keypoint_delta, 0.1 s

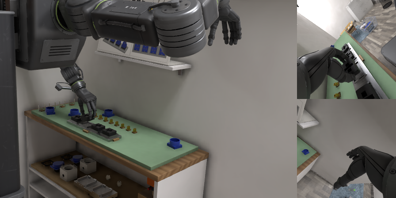R 213 94 1028, 0 100 0, 68 0 74, 81, tips 13 -10 103, 18 89 104, 3 90 105, -11 90 102, -24 88 86. L -234 476 1435, 15 99 1, -73 10 68, 41, tips 13 -11 105, 20 -65 105, 5 -65 105, -9 -35 47, -18 -35 43. Base. Camera 550, 2 26 97, 100 -6 0

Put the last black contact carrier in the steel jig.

R501501500499499500499499500 L501505500509499490487503510t501484498i499508499m500508498r500500500l500500500 B500500500
